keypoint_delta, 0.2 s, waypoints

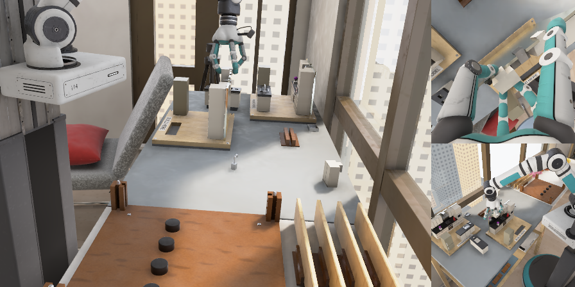R 49 319 1488, -1 96 -26, -100 1 8, 39, tips 0 -28 146, 102 -34 138, 17 22 147, -16 22 147, -95 -31 143. Base. Camera 518, 1 37 93, 100 -4 0

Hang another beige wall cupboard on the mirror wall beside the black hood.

R499507500486500502516500499t500506498i500500500m498495498r502496498l500500500 B500500500
